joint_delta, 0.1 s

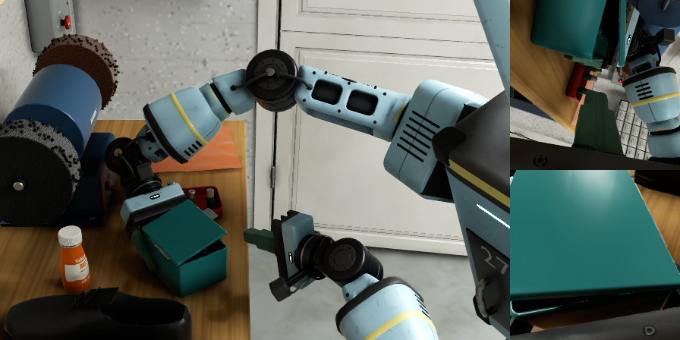R joints -43 129 23 59 7 90 -127, 506 -408 27, -12 85 -50, 99 15 0, 98. L joints 90 -8 -83 94 -164 36 -40, 407 -321 87, 32 -92 -21, 7 -20 98, 0. Torso joints 428. Camera 854 516 758, -41 -76 -50, -89 46 2

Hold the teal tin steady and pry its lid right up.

R534483490562497445519490 L500500500500500500500501
